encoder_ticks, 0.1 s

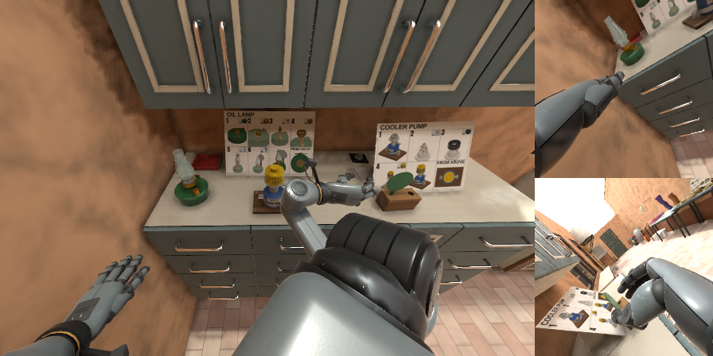R joints -25 6 23 126 -73 -110 157, 141 -574 212, -6 -98 -17, -100 5 5, 29, tips 17 24 124, 26 69 125, 6 70 125, -13 41 66. L joints 11 40 -47 143 12 -77 34, 415 34 104, 12 -7 -99, -82 56 -13, 29, tips 58 -103 74, 34 -145 95, 6 -153 102, -22 -144 97. Torso joints 708. Base. Head -52 41. Camera 101 -66 590, 47 -59 -66, -78 -62 0
1758,2116,2306,3483,1222,800,3840,29,17,24,124,26,69,125,6,70,125,-13,41,66,2173,2503,1515,3675,2183,1176,2439,29,58,-103,74,34,-145,95,6,-153,102,-22,-144,97,708,0,0,2048,1461,2519

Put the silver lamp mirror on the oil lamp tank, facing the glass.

1887,2113,2468,3378,1232,801,3807,23,17,27,123,26,67,124,6,68,125,-13,41,67,2174,2502,1514,3674,2183,1175,2439,29,58,-104,74,33,-144,95,6,-152,102,-22,-144,96,708,0,0,2048,1461,2519
